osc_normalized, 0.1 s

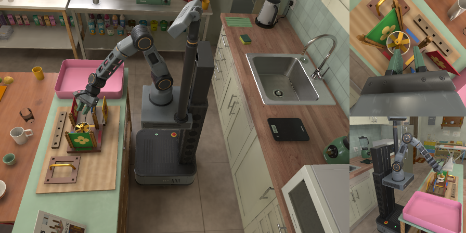R 495 202 212, 46 51 -73, 83 -54 14, 28. Base. Camera 106 1133 1336, -8 -62 -78, -100 4 7

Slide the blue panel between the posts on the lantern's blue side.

[-0.016, -0.062, -0.007, -0.013, 0.015, 0.110, 0.41, 0.000, 0.000, 0.000]
